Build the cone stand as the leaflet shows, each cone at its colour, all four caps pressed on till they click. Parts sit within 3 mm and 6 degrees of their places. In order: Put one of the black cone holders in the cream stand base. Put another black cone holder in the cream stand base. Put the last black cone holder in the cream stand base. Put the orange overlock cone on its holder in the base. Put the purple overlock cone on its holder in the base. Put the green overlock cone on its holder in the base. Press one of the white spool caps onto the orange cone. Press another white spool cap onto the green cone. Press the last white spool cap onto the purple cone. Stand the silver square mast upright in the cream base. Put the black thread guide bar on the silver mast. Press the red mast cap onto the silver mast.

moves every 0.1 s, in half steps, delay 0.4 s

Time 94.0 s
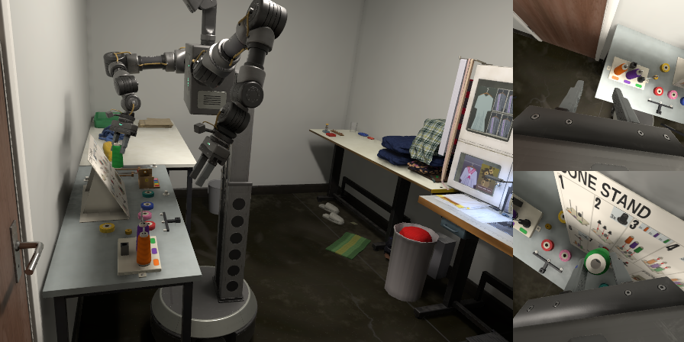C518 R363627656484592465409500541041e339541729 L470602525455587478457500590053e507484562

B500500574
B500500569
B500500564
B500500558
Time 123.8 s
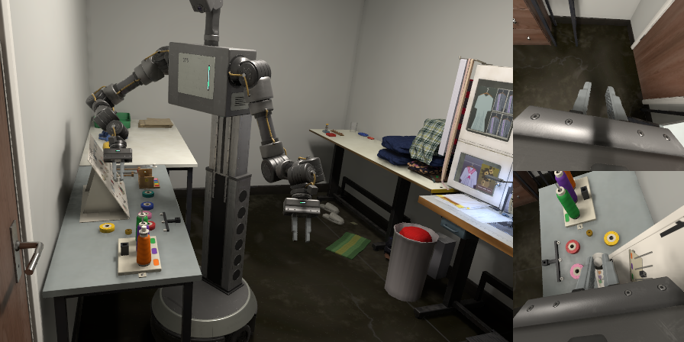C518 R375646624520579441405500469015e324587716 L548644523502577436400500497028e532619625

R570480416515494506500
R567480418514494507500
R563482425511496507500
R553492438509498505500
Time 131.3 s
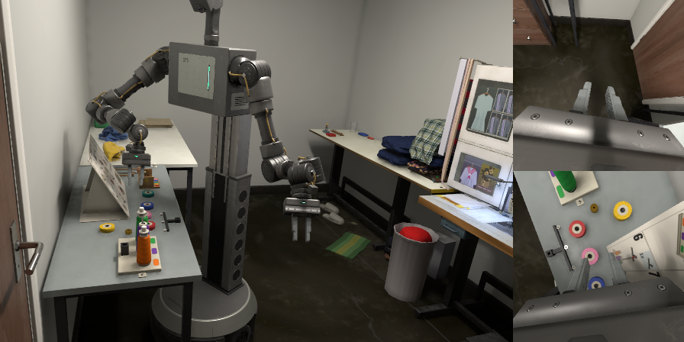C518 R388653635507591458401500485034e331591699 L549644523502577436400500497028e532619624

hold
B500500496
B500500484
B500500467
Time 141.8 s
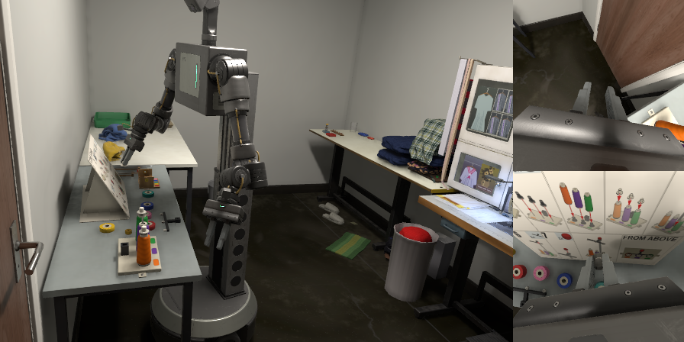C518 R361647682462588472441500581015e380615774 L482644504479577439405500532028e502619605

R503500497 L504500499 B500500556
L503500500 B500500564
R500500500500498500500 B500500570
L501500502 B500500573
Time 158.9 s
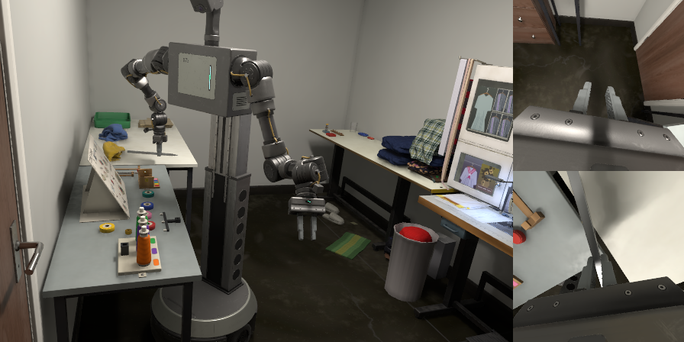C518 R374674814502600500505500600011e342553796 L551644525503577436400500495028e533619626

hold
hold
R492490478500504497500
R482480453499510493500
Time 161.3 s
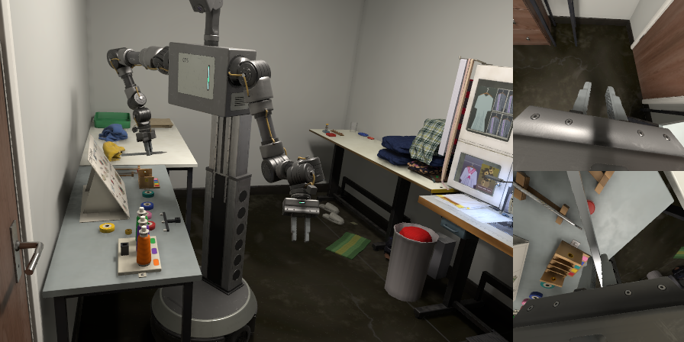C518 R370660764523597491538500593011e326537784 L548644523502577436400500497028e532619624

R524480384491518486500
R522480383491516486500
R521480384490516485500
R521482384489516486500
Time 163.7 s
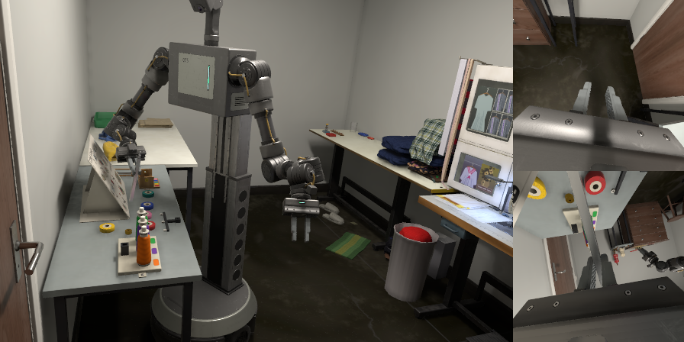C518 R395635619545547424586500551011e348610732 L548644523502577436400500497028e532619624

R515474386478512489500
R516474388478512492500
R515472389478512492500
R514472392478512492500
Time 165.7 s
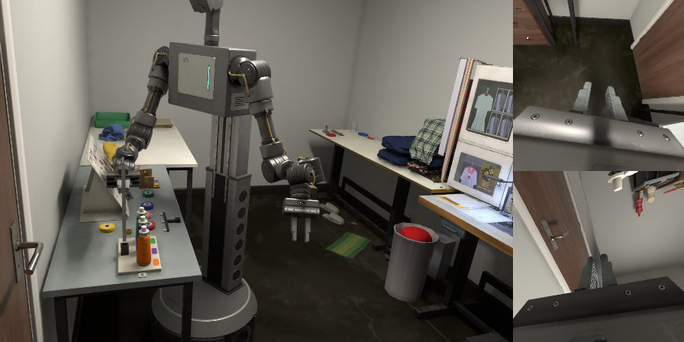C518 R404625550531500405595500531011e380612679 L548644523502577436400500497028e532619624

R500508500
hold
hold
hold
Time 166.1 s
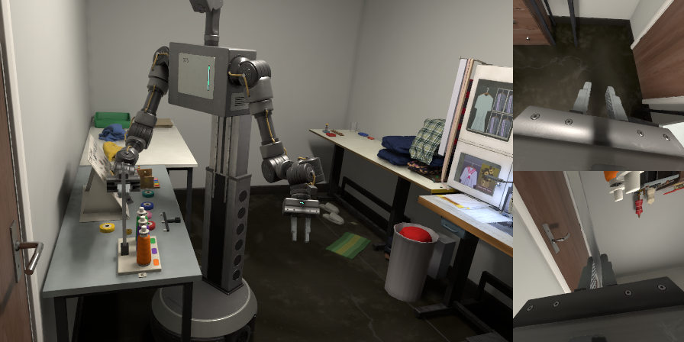C518 R404630551531500405595500531011e381611678 L548644523502577436400500497028e532619624

hold
R500514500
R500530500
R500536500
R498532501
R498518501
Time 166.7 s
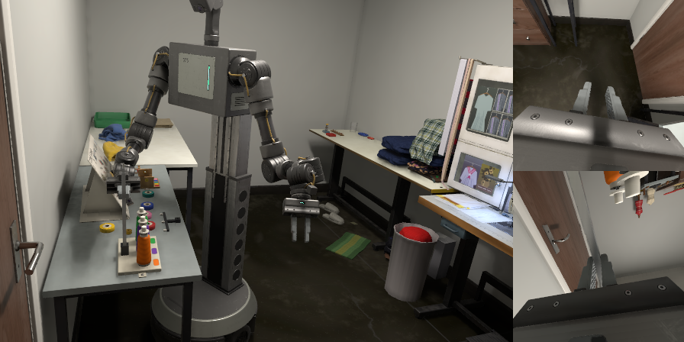C518 R404630550531500405595500531011e381611678 L548644523502577436400500497028e532619624

R501506502
R501502502
hold
hold
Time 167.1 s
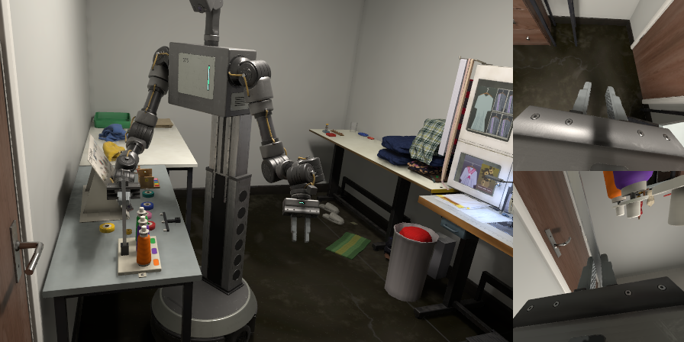C518 R404637550531500405595500531011e383610675 L548644523502577436400500497028e532619624

R500502500502500499523
hold
hold
hold
hold
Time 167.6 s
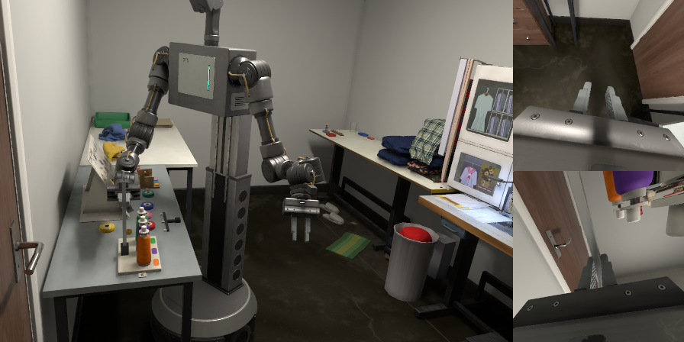C518 R404637550531500405595501531011e383610675 L548644523502577436400500497028e532619624

hold
hold
hold
hold
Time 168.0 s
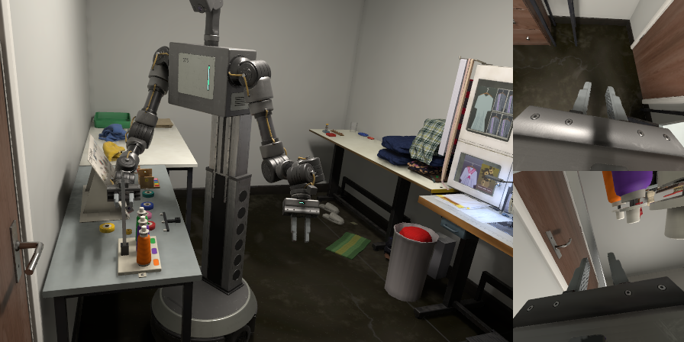C518 R404638551531500405595500531034e383610675 L548644523502577436400500497028e532619624

hold
hold
hold
hold
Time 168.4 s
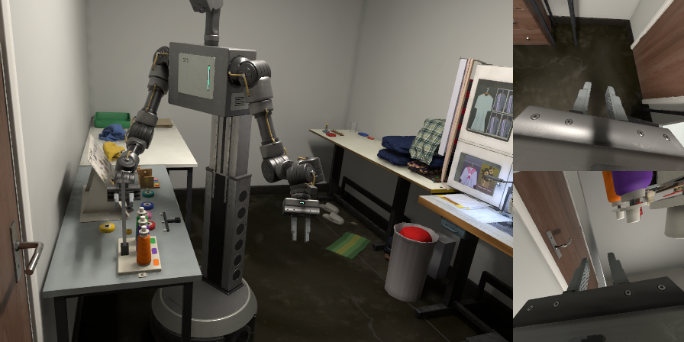C518 R404638550531500405595500531034e383610675 L548644523502577436400500497028e532619624

hold
hold
hold
hold
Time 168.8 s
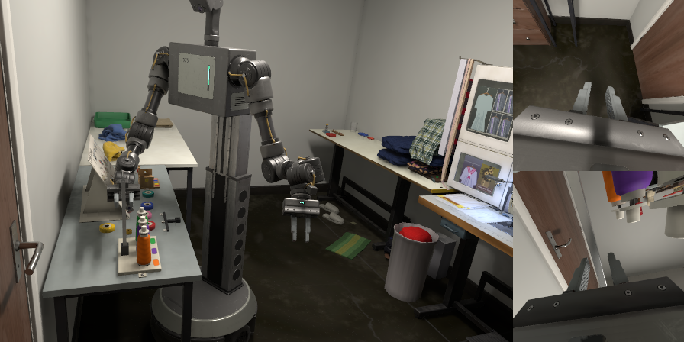C518 R404638550531500405595500531034e383610675 L548644523502577436400500497028e532619624

hold
hold
hold
R490500526 L485504523503492500500
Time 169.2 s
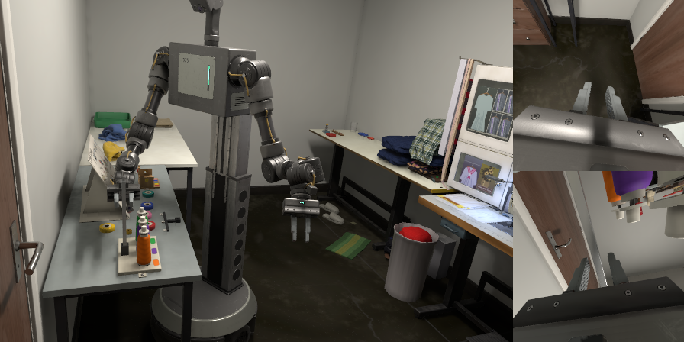C518 R404638550531500405595500531034e383610675 L548644523502577436400500497028e532619624

R481500555 L467508548507482499500
R470504587507496502500 L449512573511472501500e433528550
R466502606515492506500 L438512588513466503503e425526567
R466506616522488508500 L433516594513462503500e456518588
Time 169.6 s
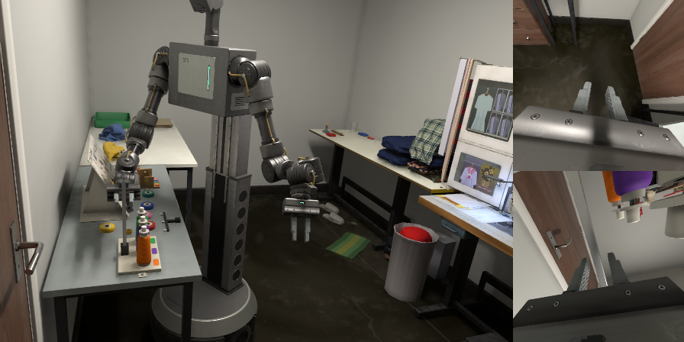C518 R404638550531500405595500531034e383610675 L548644523502577436400500497028e532619624

R469506616525486511500e420506605 L435520598514462504505e519500601
R472508617526484512500 L439524599515462506500e570484590
R473506615527484514500 L441526601514462507500e582474567
R473510618529484513500 L439528602514462507500
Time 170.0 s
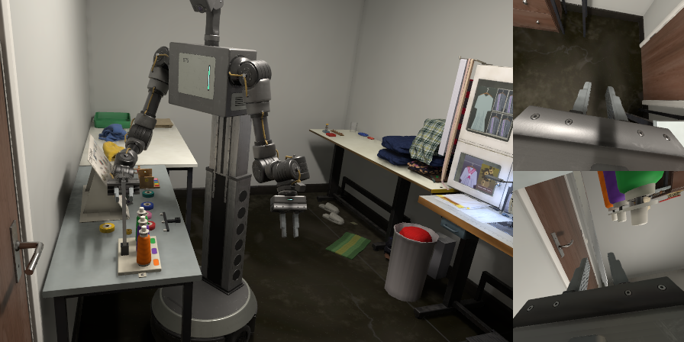C518 R399638566533506406594500533034e376617693 L539647536512581442402500480028e521623634

R469508616527484514500 L438528601512462508504
R463510616527484514500 L437526599512462508500
R463508616526484515500 L438528601512462511500
R462508617527484517500 L439528602512462511500
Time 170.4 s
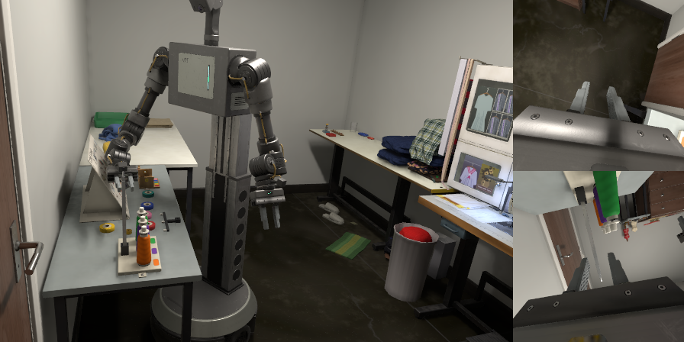C518 R393640590541526413591500542034e361616713 L526651556523586455411500454033e531621652

R462508617527484517500 L439528602512462511504
R461508616527484517500 L437526599509462511500
R458508615527484520500 L433528597507462512500
R453508616527484520500 L430528594509462514500
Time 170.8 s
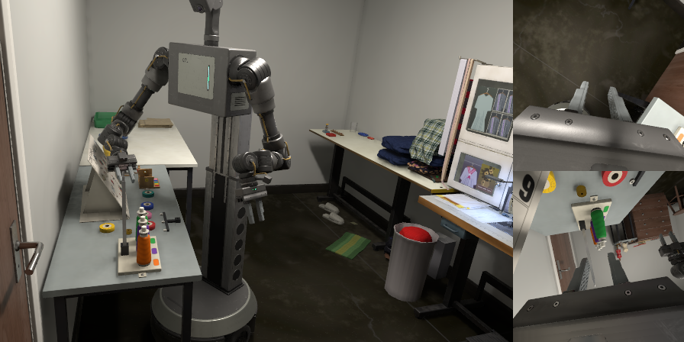C518 R387641614546546424586500552034e346609729 L514656578528591469427500431037e534619659

R453508616525484521500 L425526591509464514505e459498542
R452508615526482522500 L418526583506464513500e460500533
R454506608525484521500 L422524572505466512500e469500523
R470504567516490513500 L452516542504478507500
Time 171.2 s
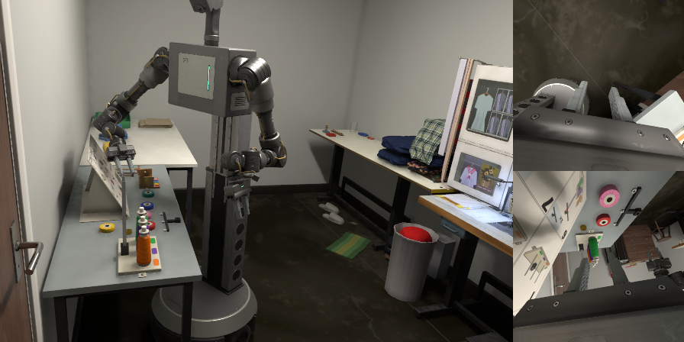C518 R380642636546563437580500559034e334597741 L503661596528594481446499416041e530618668

R489502525
R498500501 L499502498
R500500497
hold
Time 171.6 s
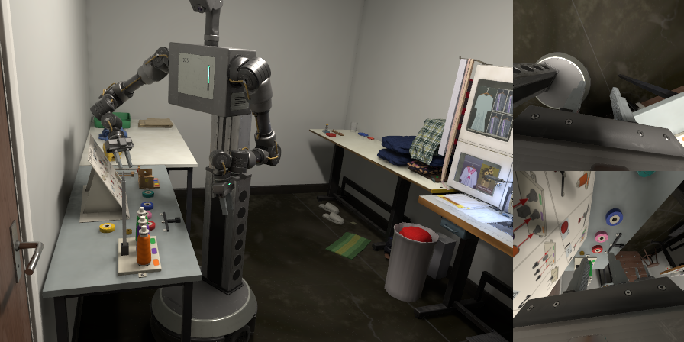C518 R370644663541581457572500569034e326584751 L485667617522597493472500404046e524618675

hold
R508506504501490502500
R518514506503480503500
R526520507504470505500
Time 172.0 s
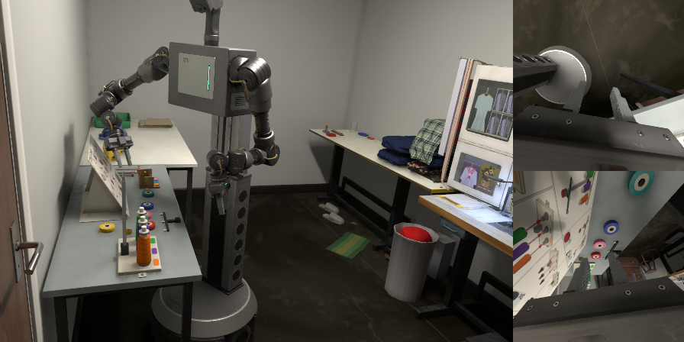C518 R369644666540583460571500570034e325582752 L483668618521598495476500403046e522618675

R532522507505464506500
R533524509505462509500
R533526512505460509500e497512446
R531526513504460507500e488498442
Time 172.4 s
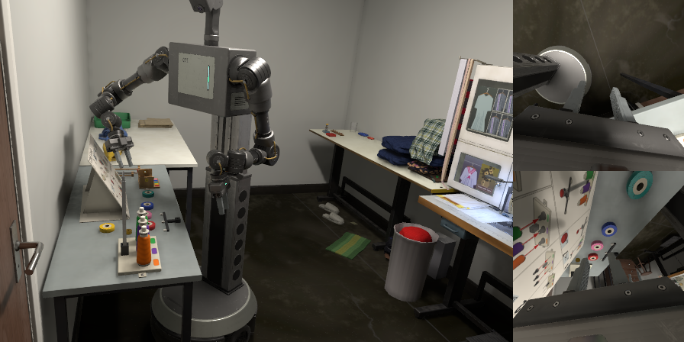C518 R370646667541583463566500575034e325583750 L483668618521598495476500403046e522618675

R530524511504460507503e486494439
R530524514504462507500e491498442
R530524517502462509500e494496443
R526522522502462509500e493490444
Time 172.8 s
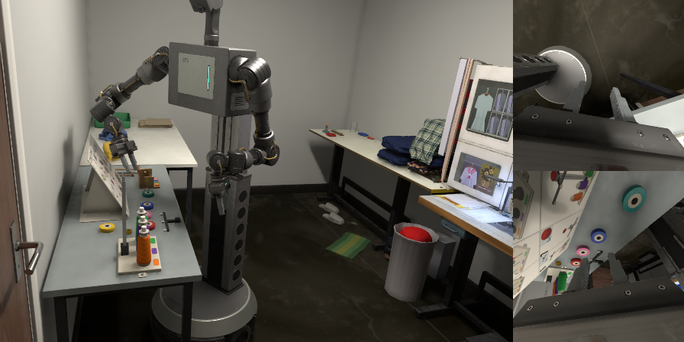C518 R377651668545587478544500590034e325587740 L483668618521598495476500403046e522618675

R525520524500460510500e495492447
R522520526500460510500e498492447
R520518527500462510500e500494450
R519518529499462508500e500492450
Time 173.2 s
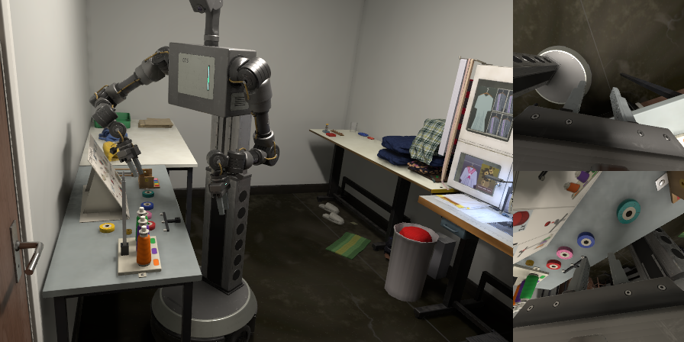C518 R382655671545589490521500598034e323586729 L483668618521598495476500403046e522618675

R517516530498460510500e503496453
R516516531498460510503e500492453
R513514531498462510500e507496455
R511514532496462508500e509500461
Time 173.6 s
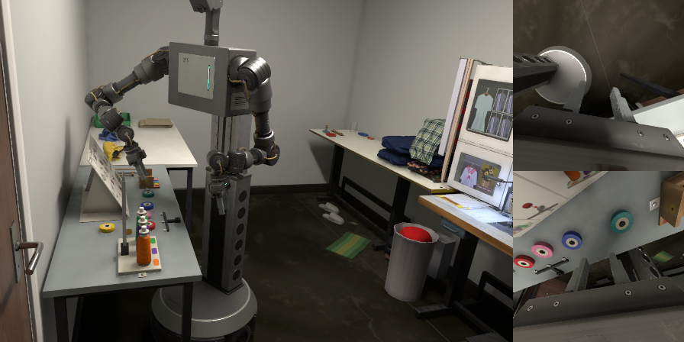C518 R388660677538592504489500599037e322584718 L483668618521598495476500403046e522618675

R513512531496462508500e510498458
R511512532495460509500e514504460
R509510529494462508500e515502462
R510512531494462508500e517504460
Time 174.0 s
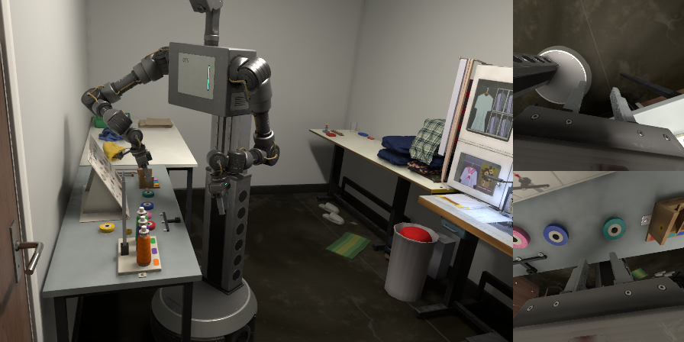C518 R391663683530595512462500592040e322583708 L483668618521598495476500403046e522618675

R510512528494462508503e519502453
R512514524492462506500e525508458
R514516517492460506500
R515518503492462506500
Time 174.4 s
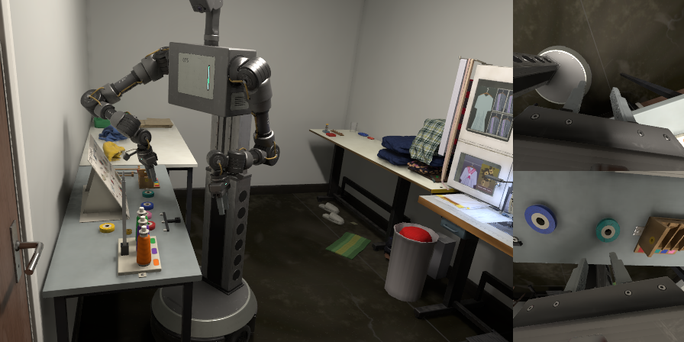C518 R393666689520597515438500578040e325584701 L483668618521598495476500403046e522618675

R515518490489462506500
R509514477489462506500
R507510471490460503500e527500457
R503508466490462503500e521492459
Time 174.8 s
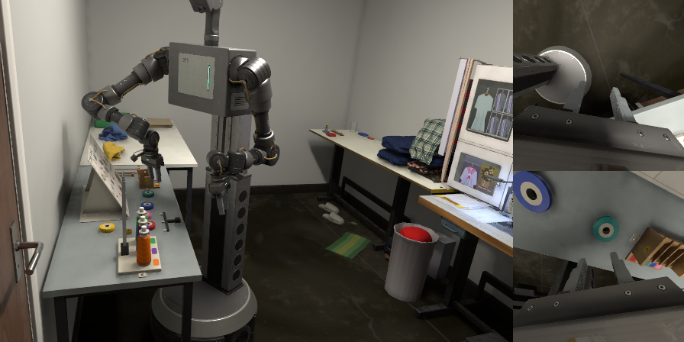C518 R395668694512598515421500561043e329585692 L483668618521598495476500403046e522618675

R500506466490462503503
R502504467488464502500
R501504473488466502500
R499502483493478501500
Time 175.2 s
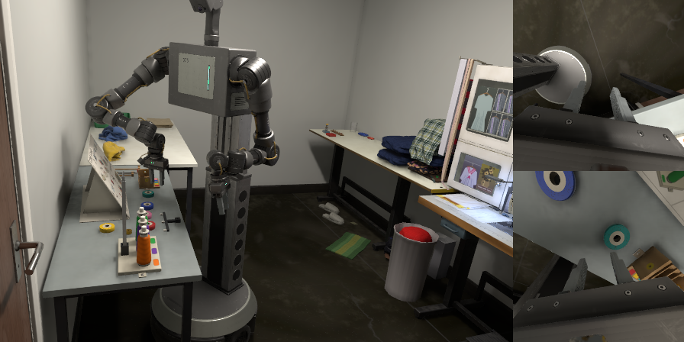C518 R398672690504599509406500534043e336588685 L483668618521598495476500403046e522618675

R499500493
hold
hold
hold
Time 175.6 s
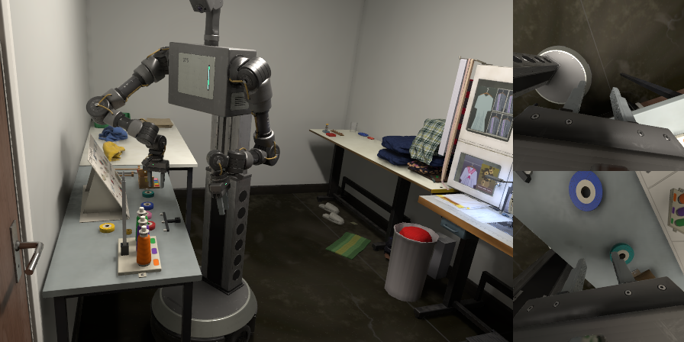C518 R398673684500600502400500508046e338587680 L483668618521598495476500403046e522618675

hold
B500500503
B500500513
B500500528
R502500499 L503500500 B500500543
B500500554
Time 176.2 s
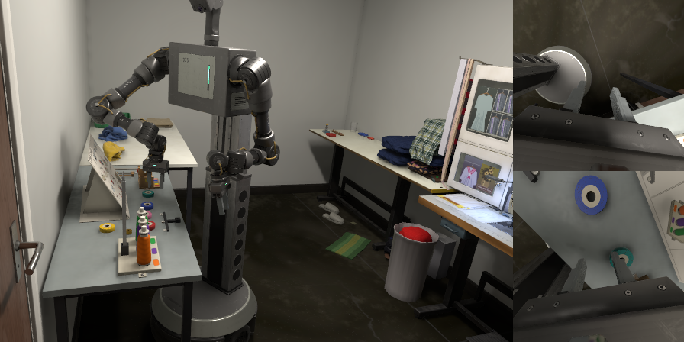C518 R398673683500600501400500505046e338587680 L483668618521598495476500403046e522618675

B500500563
B500500568
B500500572
B500500571
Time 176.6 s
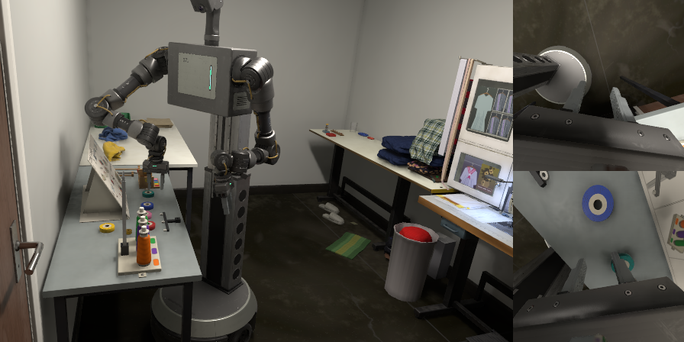C518 R399673678500600501400500497046e340587671 L489668620521598497483500401046e524618680

B500500568
B500500561
B500500552
B500500540
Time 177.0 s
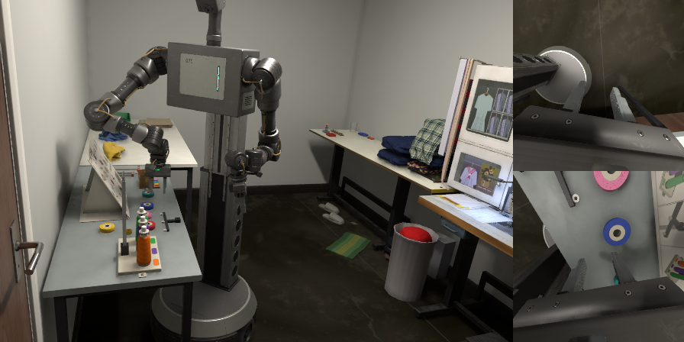C518 R405673666500600501403500477046e348587647 L505668627521598501504500400046e526618693

B500500526
B500500512
R498500501 L497500500
hold
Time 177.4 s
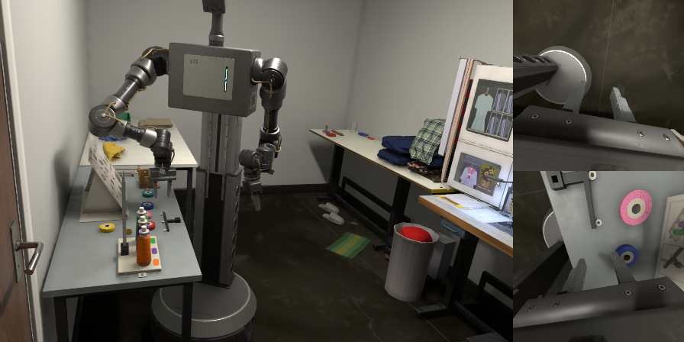C518 R412673655500600501409500459046e360587626 L517668637521598505522500403046e526618705

hold
hold
R505502496497492500500
R508506491495482497500
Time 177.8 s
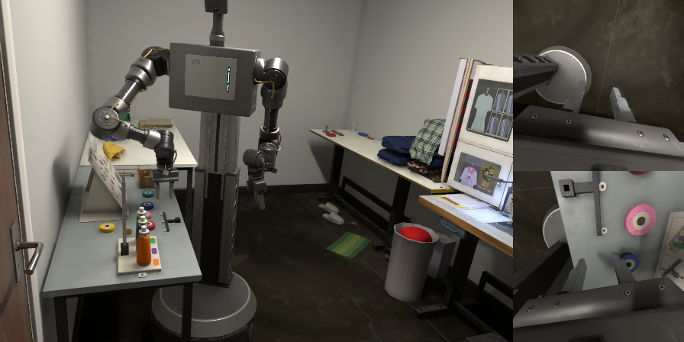C518 R414673653500600501411500454046e364587621 L520668640520598506527500404046e526618709

R513508484493474495500
R515506480492468494500
R516504476491464492500
R517502473491464492500
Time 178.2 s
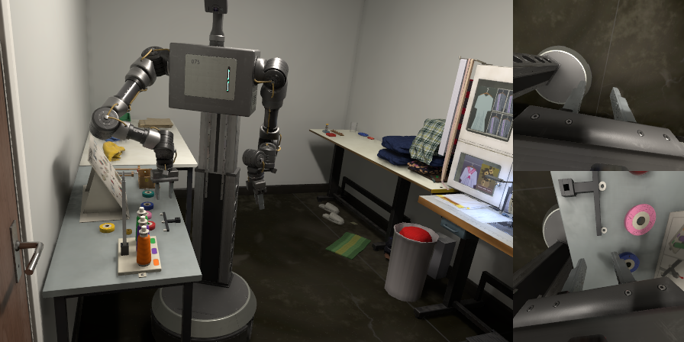C518 R414673653500600501412500453046e364587621 L520668640521598506527500404046e526618708

R517502473491464492500
R518500475492462491500
R516500476494462489500
R518500475494464489503
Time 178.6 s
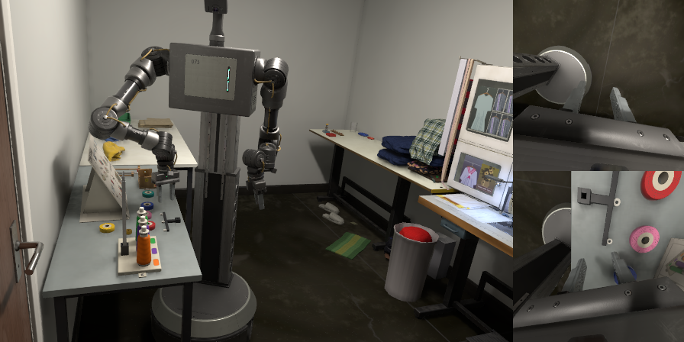C518 R417675649504600495424500435046e362587622 L520668640521598506527500404046e526618708

R516500476494464489500
R519500476494462489500
R518500478495462488500e479482499
R518498478497464487500e482482497
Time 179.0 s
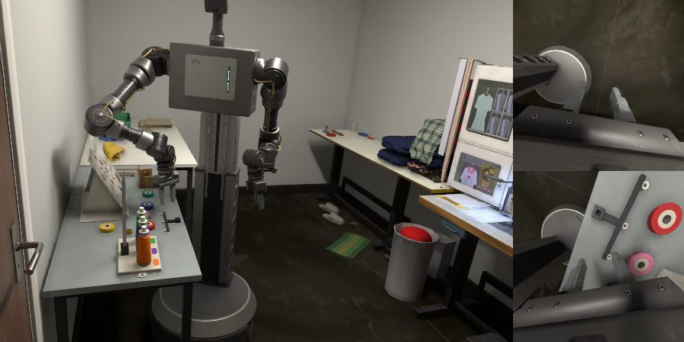C518 R421675644512599492444500417046e357585623 L520668640520598506527500404046e526618708

R516498476497464487500e485482494
R518500478497462487500
R518500478498462488503
R517498480500464487500
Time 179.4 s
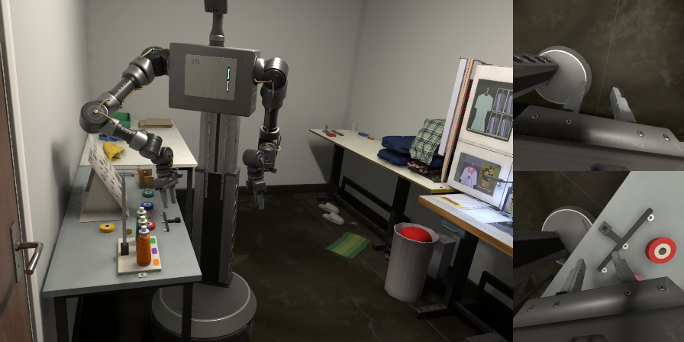C518 R424675639521597493468500405049e353583623 L520668640520598506527500404046e526618708

R517498480500464487500
R515498480501464489500
R513500481502468490500
R511500485502472490500
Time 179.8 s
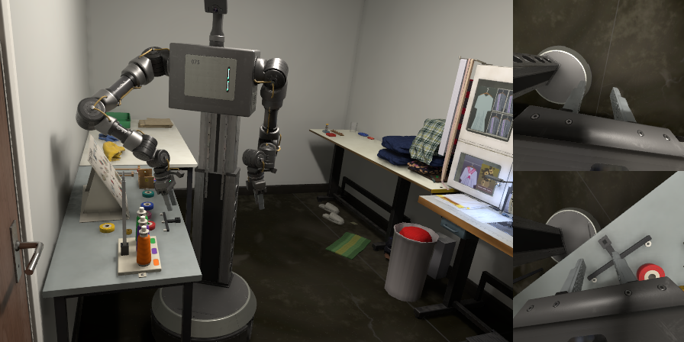C518 R428675634531595498494500400049e351579622 L520668640521598506527500404046e526618709

R510500490502478493500
R508498491502484496500
R503500495500490497500
hold
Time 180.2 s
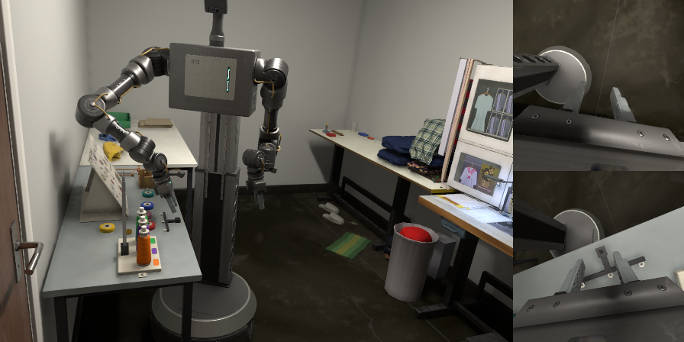C518 R431675630538592507519500402052e352576619 L520668640520598506527500404046e526618709

hold
hold
hold
R507516505500500500493
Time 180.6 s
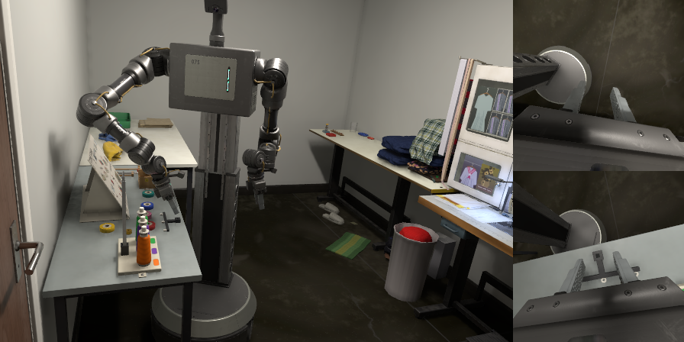C518 R433675628540591513531500405052e354575617 L520668640520598506527500404046e526618709

R512534508500500500490
R512542511
R508540506500498500500
R504538505
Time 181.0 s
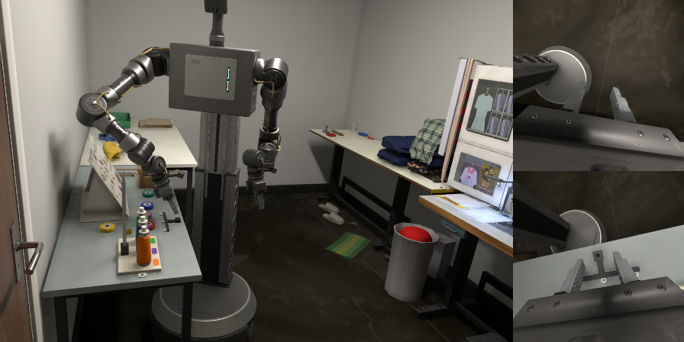C518 R432675628540591513531500405052e354575617 L520668640521598506527500404046e526618708

R501532502
R500518500
hold
hold
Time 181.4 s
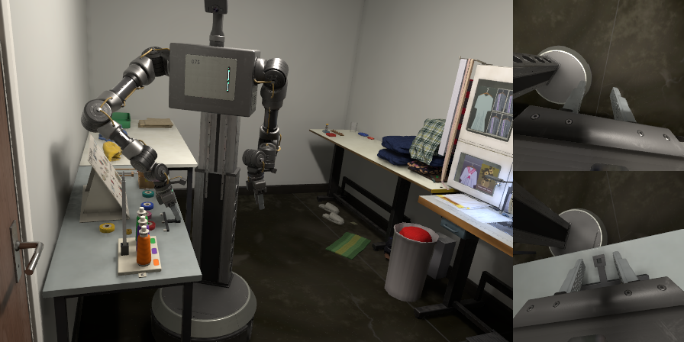C518 R435683629540591513532500405052e357580619 L520668640520598506527500404046e526618709

R500500500500500500470
hold
hold
hold
